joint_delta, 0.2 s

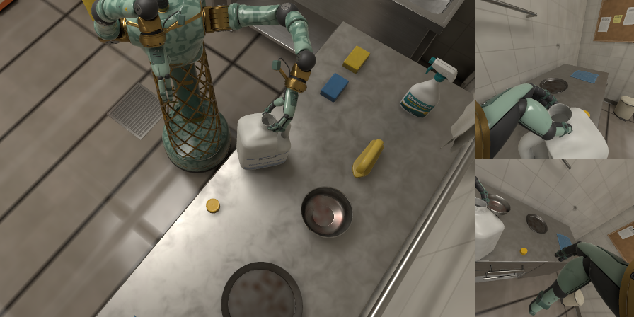R joints 153 -6 68 43 -55 -94 45, 396 13 1294, 0 0 -100, 100 0 0, 81, tips 13 -10 103, 18 89 104, 3 90 105. L joints 141 67 49 76 -43 -53 22, 482 285 1162, 13 -71 -69, -99 -17 -1, 33, tips 16 -14 105, 18 -60 105, 3 -60 105. Torso joints 719. Camera 994 134 2188, -37 4 -93, 13 99 -1

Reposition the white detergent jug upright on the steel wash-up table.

R501501500501500500501500 L500503498503499501501485t503460485i498526491m501513496
